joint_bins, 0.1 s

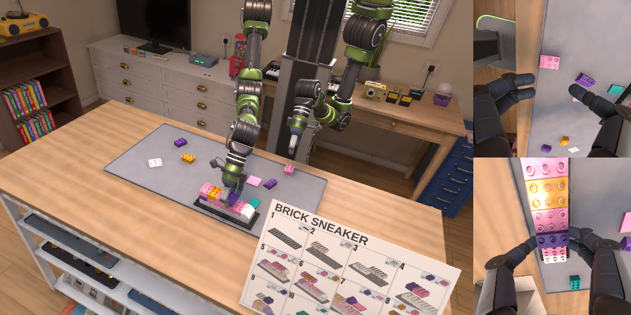R joints -22 43 59 -15 -68 -156, 713 9 934, -4 0 -100, -100 2 4, 41, tips 0 -28 145, 12 30 146, -12 30 147. L joints -24 -5 138 -20 -95 -159, 403 117 978, 3 1 -100, 99 11 3, 46, tips 0 32 129, 12 -31 130, -12 -31 130. Torso joints 622. Base. Camera 1371 286 1662, -73 -30 -61, -43 90 8

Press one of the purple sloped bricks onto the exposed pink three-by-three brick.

128 128 127 128 129 128 53 128 128 128 128 128 128 128 128 128 128 128 128 128 128 128 95 128 128 128 128 128 128 128 128 128 128 128 128 128
